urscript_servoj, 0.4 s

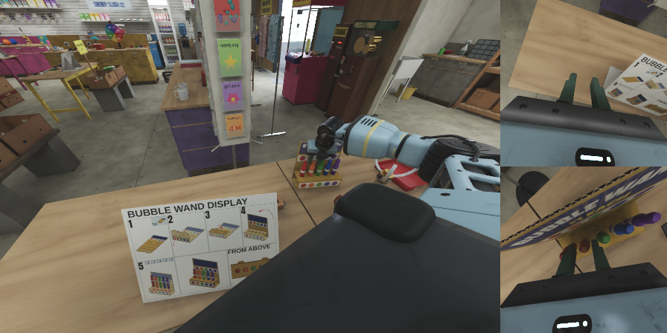R joints 68 78 -63 83 -110 68 48, 465 -624 149, 23 -20 -95, -65 -76 0, 30. L joints 61 73 -25 134 -106 85 37, 429 318 359, 59 -16 -79, -26 -97 1, 27. Torso joints 487. Base. Head -33 41. Camera 124 -46 639, 63 -41 -66, -55 -84 0
servoj([1.1816, 1.3641, -1.0958, 1.4532, -1.9144, 1.1825, 0.8355]) # right
rq_move(186) # right
servoj([1.0654, 1.2713, -0.4307, 2.3457, -1.8502, 1.4797, 0.6502]) # left
rq_move(192) # left
set_torso([0.487])
set_base([0.000, 0.000, 0.0000])
set_head([-0.5773, 0.7161])

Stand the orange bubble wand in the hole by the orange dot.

servoj([1.2084, 1.4770, -1.0545, 1.7081, -1.9004, 1.2967, 0.9691]) # right
rq_move(132) # right
